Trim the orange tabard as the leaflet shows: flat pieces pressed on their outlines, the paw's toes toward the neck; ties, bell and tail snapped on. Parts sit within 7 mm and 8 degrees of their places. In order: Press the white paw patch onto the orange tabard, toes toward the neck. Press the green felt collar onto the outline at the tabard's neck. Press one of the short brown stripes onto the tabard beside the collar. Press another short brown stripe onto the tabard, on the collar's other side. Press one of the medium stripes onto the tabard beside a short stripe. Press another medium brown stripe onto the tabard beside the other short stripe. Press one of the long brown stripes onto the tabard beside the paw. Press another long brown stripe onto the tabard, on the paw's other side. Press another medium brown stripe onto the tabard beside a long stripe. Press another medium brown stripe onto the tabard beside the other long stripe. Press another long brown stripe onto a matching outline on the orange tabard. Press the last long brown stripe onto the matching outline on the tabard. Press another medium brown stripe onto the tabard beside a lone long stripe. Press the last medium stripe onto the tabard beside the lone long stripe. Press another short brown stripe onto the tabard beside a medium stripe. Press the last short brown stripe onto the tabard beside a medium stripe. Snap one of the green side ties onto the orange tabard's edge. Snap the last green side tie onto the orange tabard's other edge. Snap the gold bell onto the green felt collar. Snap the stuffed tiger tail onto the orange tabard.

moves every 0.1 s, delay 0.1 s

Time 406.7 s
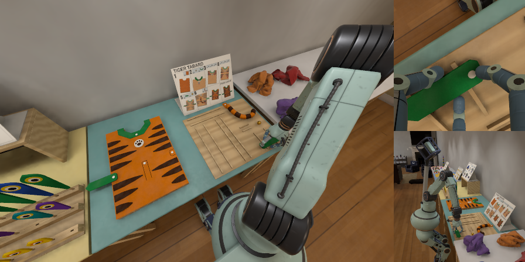C555 R602668345485599492417492555047t500469647i527516647m472516646e576533317 E472555

Rt500499500i496498500m499501500
Rt500503499i497498499m504498499
Rt500507497i494497497m508495497
Ri493496497
Rt500507498m507494498
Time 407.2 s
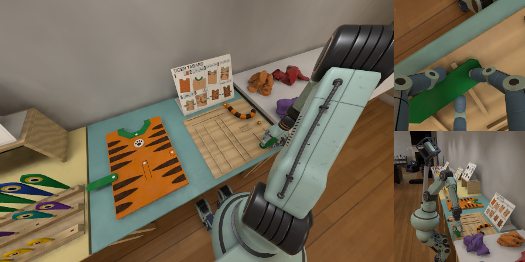C555 R602668345485599492417492555040t500471646i522512645m475517646e576533317 E472555

Rm506493498
hold
Rm506492498
R500498500
R499490500
R496481500
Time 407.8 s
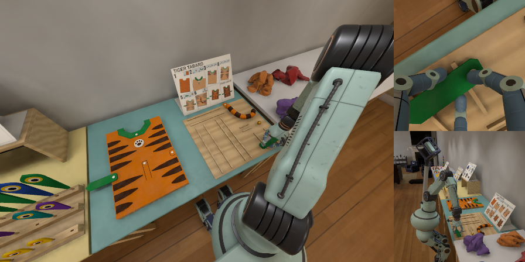C555 R602667345485599492417492555037t500472646i518510644m475517646e575532316 E472555

R482475499
R466475498500501501500
R454483498m505491497
R448493498
R446498500499500501500
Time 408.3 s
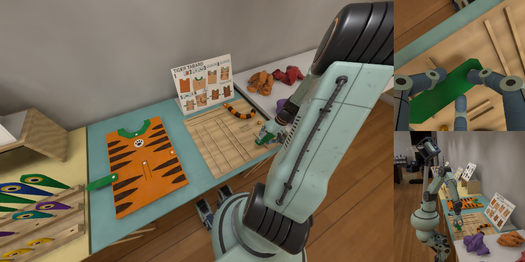C555 R589657345485599493417491556037t500472646i518510644m475517646e565524310 E472555

R447499501499501502500
R446500501
R447500502500501502500
R446500501
R447500500
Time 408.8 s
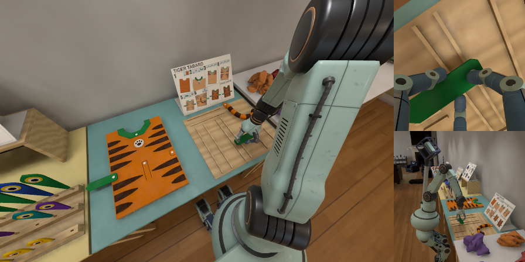C555 R557656345483598492418491557037t500472646i518510644m475516646e548520307 E472555

R447500498500501502500
R446500496
R446500494499501502500
R447500492
R447500490500500502500
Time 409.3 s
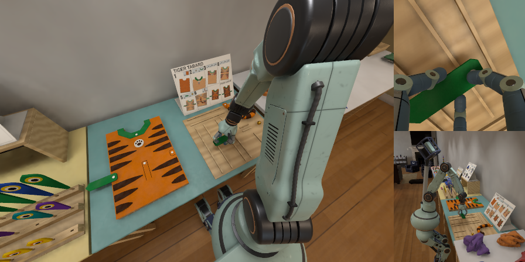C555 R528656343482598491419490558037t500472646i518510644m475516646e537519304 E472555

R447500489500500503500
R448500489
R447500490499501502500
R446500491
R447500492500501502500
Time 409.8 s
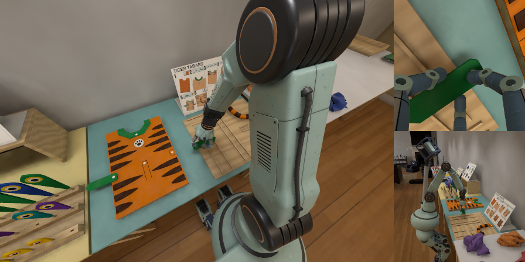C555 R502656337480598491420489559037t500472646i518510644m475516646e529519301 E472555

R447501493500501502500m505491497
R451503495499501502500
R461505497
R473506498
R486504499
